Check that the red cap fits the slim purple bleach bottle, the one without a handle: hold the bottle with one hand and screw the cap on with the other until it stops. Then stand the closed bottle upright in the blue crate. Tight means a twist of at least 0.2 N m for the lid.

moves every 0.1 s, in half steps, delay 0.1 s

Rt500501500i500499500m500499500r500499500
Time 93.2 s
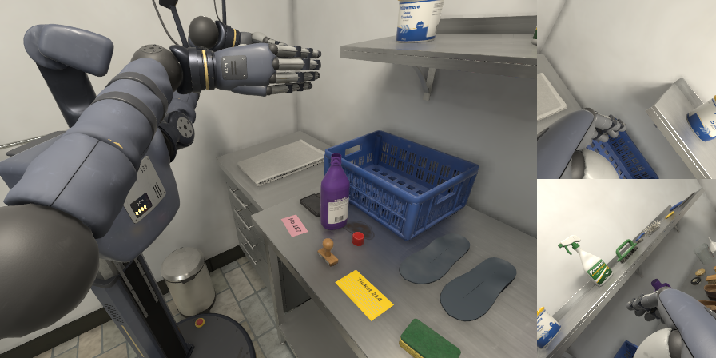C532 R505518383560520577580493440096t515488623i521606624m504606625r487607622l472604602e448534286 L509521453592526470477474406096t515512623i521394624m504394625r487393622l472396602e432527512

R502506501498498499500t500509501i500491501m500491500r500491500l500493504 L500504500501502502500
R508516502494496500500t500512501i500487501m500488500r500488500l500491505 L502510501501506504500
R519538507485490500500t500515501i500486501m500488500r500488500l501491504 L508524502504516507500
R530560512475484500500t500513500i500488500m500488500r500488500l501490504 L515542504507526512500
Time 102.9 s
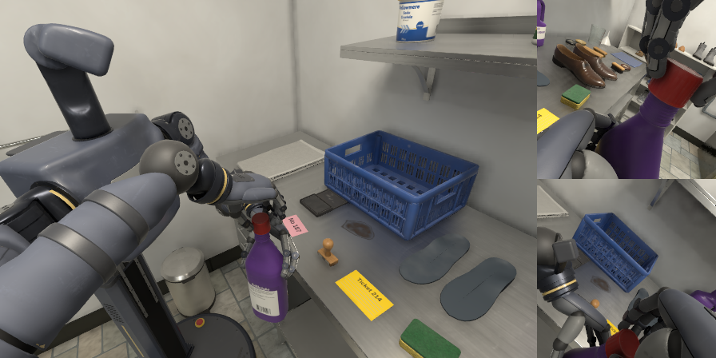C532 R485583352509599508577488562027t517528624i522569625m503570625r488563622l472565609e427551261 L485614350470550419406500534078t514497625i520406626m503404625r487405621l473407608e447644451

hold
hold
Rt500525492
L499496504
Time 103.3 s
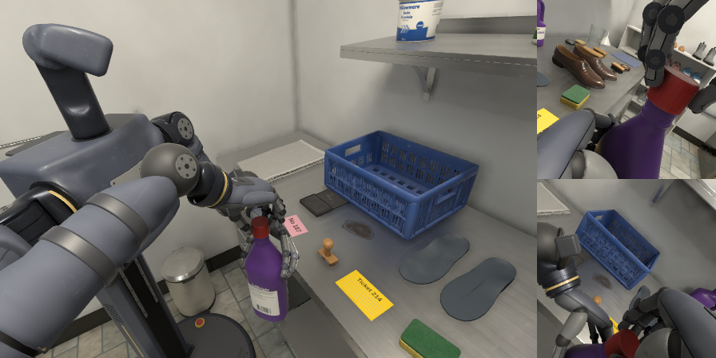C532 R485584351509599508577488562027t517528624i522569625m503570625r488563622l472565609e426551261 L484614350471550419406500534078t514497625i520406626m503404625r487405621l473407608e447644451

hold
hold
R496498501
Lr500506501
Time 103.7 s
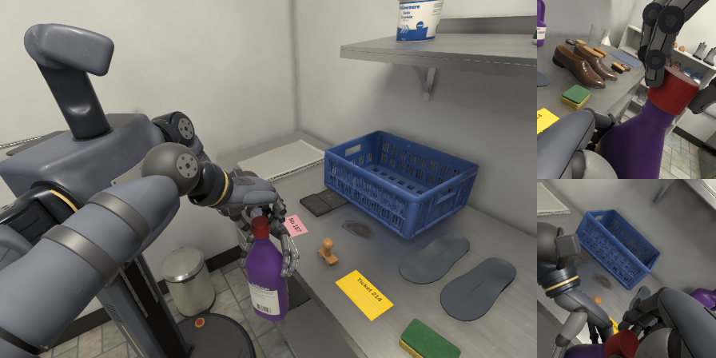C532 R485584351509599508577488562027t516527625i522568625m503570625r488563622l472565609e426551261 L484614350471550419406500534078t514497625i520406626m503404625r487405621l473407608e447644451

hold
L499496502
hold
R498502499499500502500
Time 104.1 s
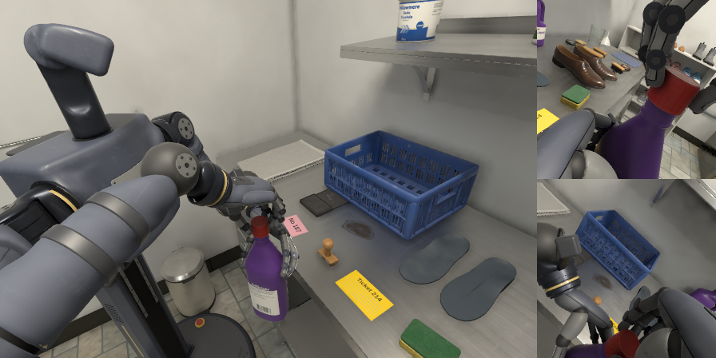C532 R485584352509599508577488562027t516527625i522568625m503570625r488563622l472565609e426551261 L484614350471550419406500534078t514497625i520406626m503404625r487405622l473407608e447644451

R499508502497500503500
R499514504496500505500
R499514502
R498510501
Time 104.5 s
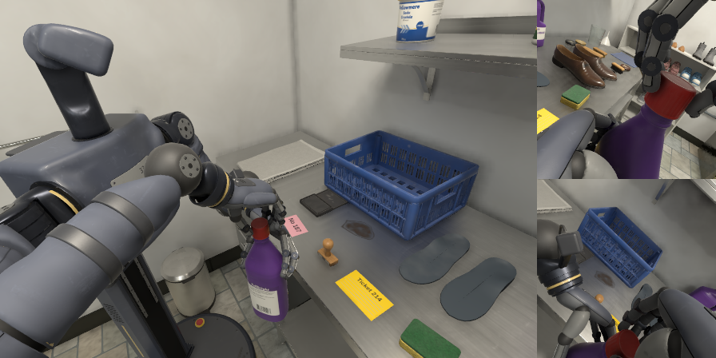C532 R484586352507600506578490562027t516527625i522568625m503570625r488563622l472565609e428551261 L484614350471550419406500534078t514497625i520406626m503404625r487405622l473407608e447644451

R498506501
R498502499498504499500
R498502501498524499500
R499502504498550499500t500526491m502489496
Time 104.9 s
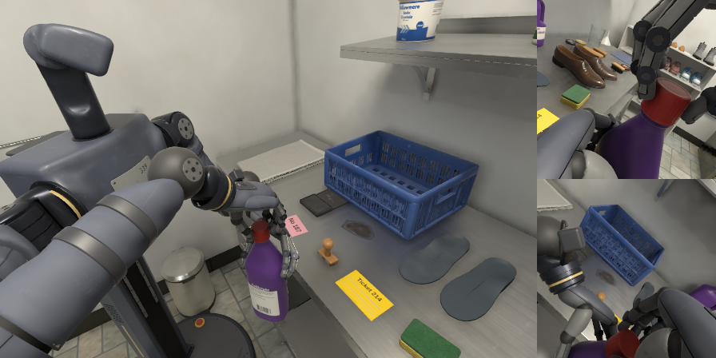C532 R485588351507600505580491560027t516527625i522568625m503570625r488563622l472565609e428551262 L484614350471550419406500534078t514497625i520406626m503404625r486405622l473407608e447644451

R498502506498574501500t501528490i499485496m502488496
R500500506498592501500t503533487i499482494m501487495
R502500507498600499500t505537484i498480493m500485494
R503502505498604499500
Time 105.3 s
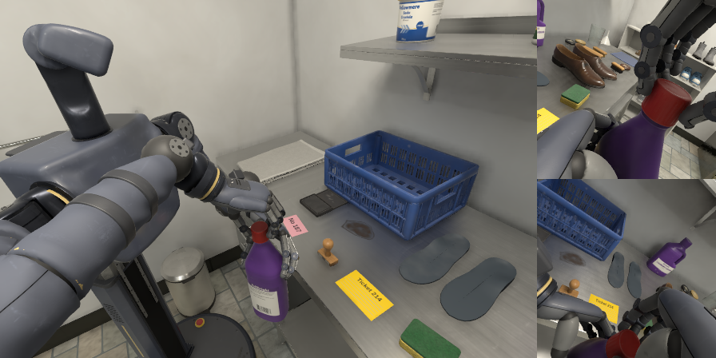C532 R485588352508600500599492507027t514527625i522568625m504570625r488563622l472565609e440541273 L484614350470550419406500534078t513497625i520406626m503404625r486405622l473407608e447644451

R503502505498604499500e563424610
R503502503496604501500m501485495e534392625
R501500502496604501500e514388632 Lt506473499r501505500
R502498501498604499500e508416624
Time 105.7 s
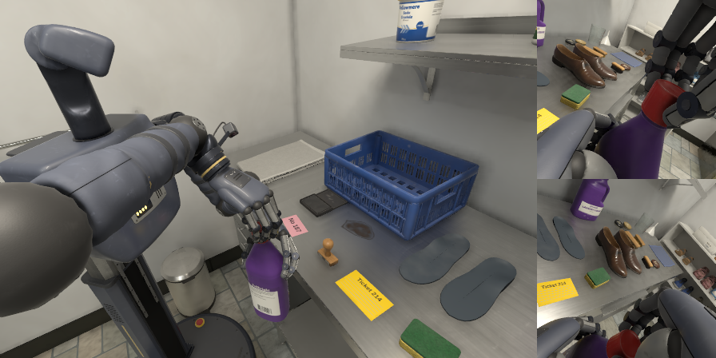C532 R486588352506600494583492444027t514527624i520568625m504570625r488563622l472565609e448527291 L484614350470550419406500534078t513497625i520406626m503404625r486404622l473407608e447645451

R502500499498604499500e505442613
R503502497498604499500e514474593
R503502497498604499500
R502502499498604501500
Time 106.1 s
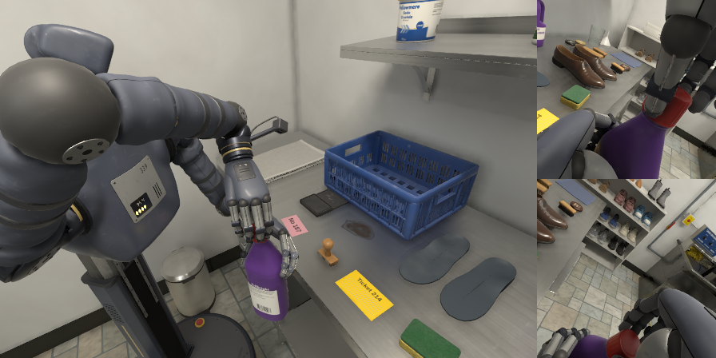C532 R486588352500599490520490403027t514528624i520568625m504570625r488563622l472565609e449514315 L484614350471550419406501534078t514497625i520406626m503404625r487404621l473407608e447645451

R501502496499602502500e535540518
R499502496500602500500
R497502495498602499500
R497502495498604501500t506536485e511520491
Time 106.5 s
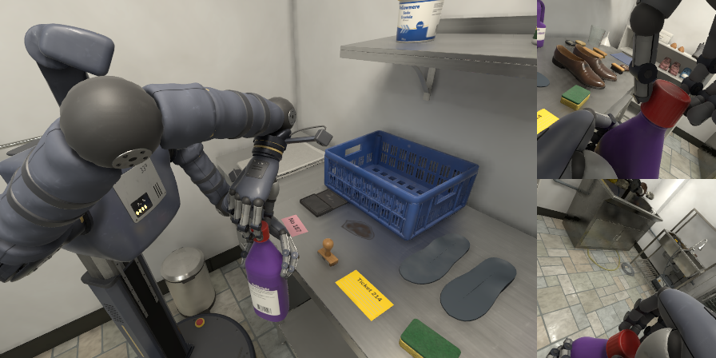C532 R487588352492599492447489416027t514528624i520568625m504570625r488563622l472565609e455520320 L484614350471550419406501534078t514497625i520406626m503404625r487404621l473407608e446645452

R495502496498604499500
R495502496498602499500
R495500495500602500500e491516435
R495500495500604500500e485526411
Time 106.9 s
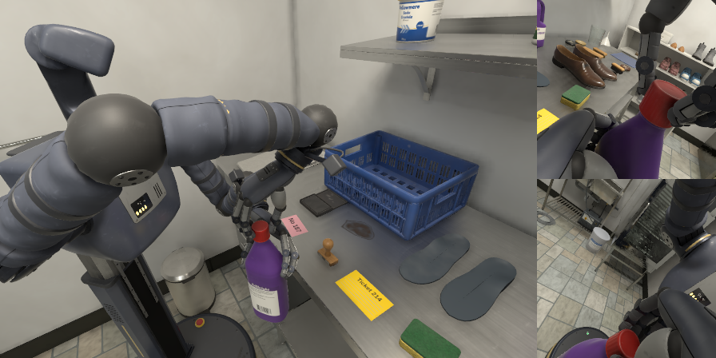C532 R486588351488599498403488477027t516527625i520568625m504570625r488563622l472565609e456523316 L484614350471550419406501534078t514497625i520406626m503404625r487405621l473407608e447645452

R493502496500604500500e473530393
R492500498500600500500e458514402
R492500500500590500500
R493500502498576499500
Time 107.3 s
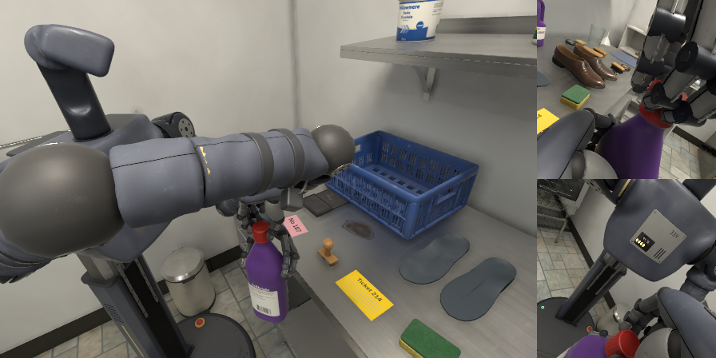C532 R486588350490599507419488557027t515528625i520568625m504570625r488563622l472565609e448527292 L484614350470550419406500534078t514497625i520406626m503404625r487405621l473407608e447645451

R495500503500564500500
R496500501500554500500
R496500499500546500500t511535485m501482493
R498500499500538500500
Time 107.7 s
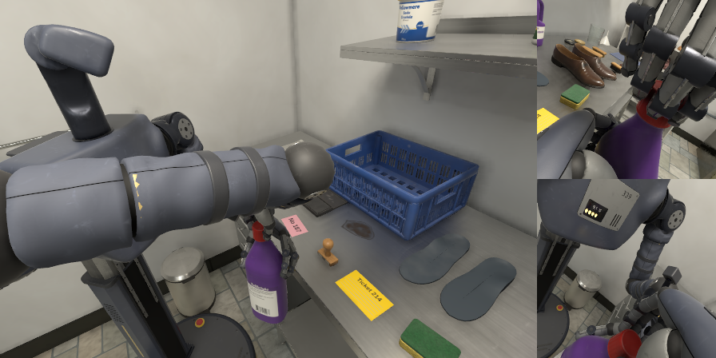C532 R485588351493599509448489585026t509528624i521568625m504572626r488564622l472565609e441525285 L484614350470550419406500535078t514497625i520406626m503404625r487405621l473407608e447645452

R498500501500532500500t515535485i499481494r500494498
R498498501500528500500
R499498502500518500500t518536485
Rr500499500
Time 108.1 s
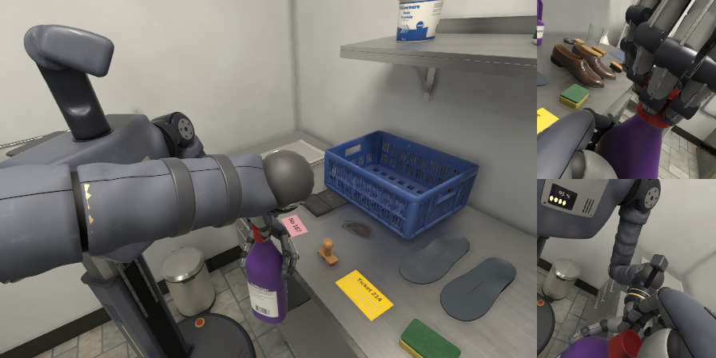C532 R485588350496599510471489595026t508528624i522567625m505572626r487561621l472565609e435522281 L484614350469550419406500535078t514497625i520406626m503404625r487405621l473407608e447644452

Rt518537484r500501500
Lt506473499i500513501
Rt514529490i498486496m499486495r500501500
Rt503510498i499495499m500495499r500499500
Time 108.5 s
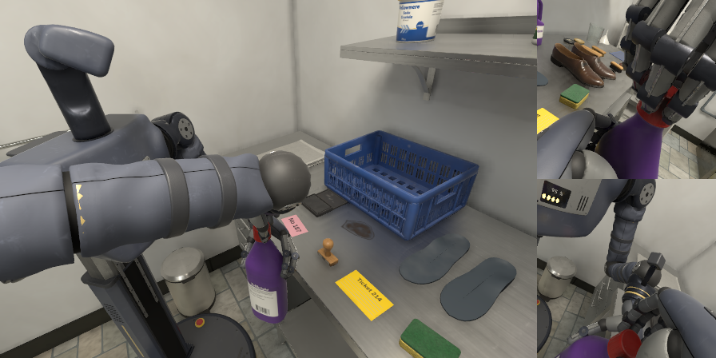C532 R485588351496599510472489595025t514529624i522566625m505572626r487562621l472565609e435522281 L484614350469550419406500535078t515497625i520406626m503404625r487405621l473407608e447644452

Rt495498500i500501500m500501500r500499500l500501500
Rt496497500i500503500m501502500r500501500l500503500
Rt498497499i500504500m500503500r500503500l500504500
R498500499500502500500t499496499i500505500m500504500r500505500l500505500
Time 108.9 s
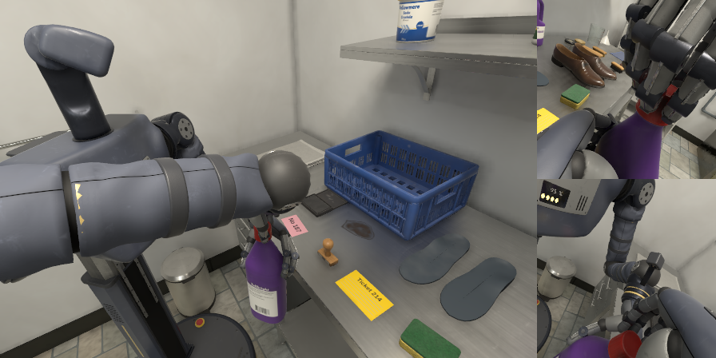C532 R485588351496599510472489595031t510525624i522569625m505574626r487562621l472567609e435522281 L484614350470550419406500535078t516497625i520405626m503404625r487405621l473407608e447645451

Rt502488499i500511500m500508499r501512500l500513500 Lt502473499i501513501r500505501
R498500501t504491500i500507500m499504499r501512500l500511500
Ri499503500m499500499r500510500
Rt503500501m499497500
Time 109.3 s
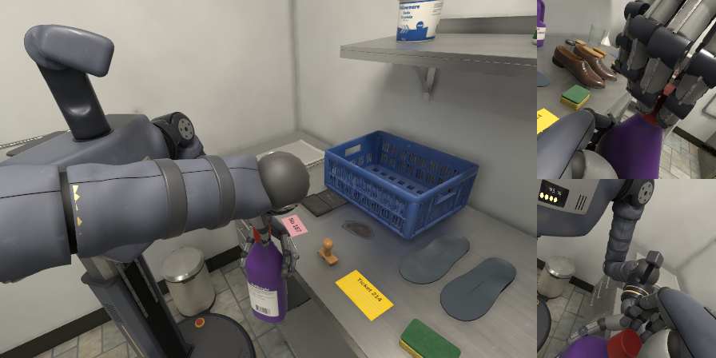C532 R485588351496599510473489596049t513516624i522578625m504580625r488575621l472579609e434522281 L484614350471550419406500534078t515497625i520406626m503404625r486405622l473407608e447645451

R498498501t502496500i499504500m500502500r500507500l501505500
R498488501t501496500m500504500
R498474499
R499456498l500501500
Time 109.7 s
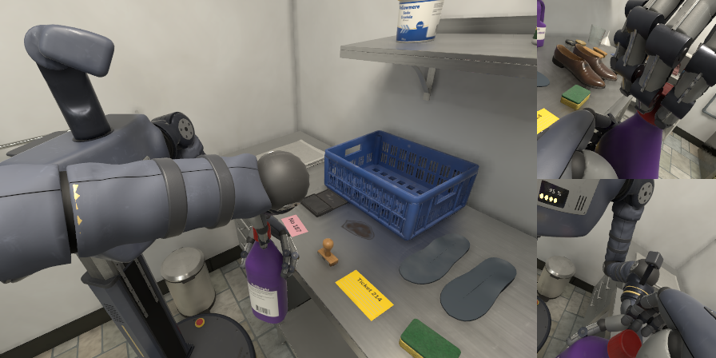C532 R485587351496599510473489596054t515512624i521581625m504582625r488582621l473584609e434521281 L484614350471550419406500534078t515497625i520406626m503404625r486405622l473407608e447645451

R494444492 L501494502
R482450468 L509486511500496500500
R468464442 L524476519500490500500
R456478420e442524441 L543460532502484499500
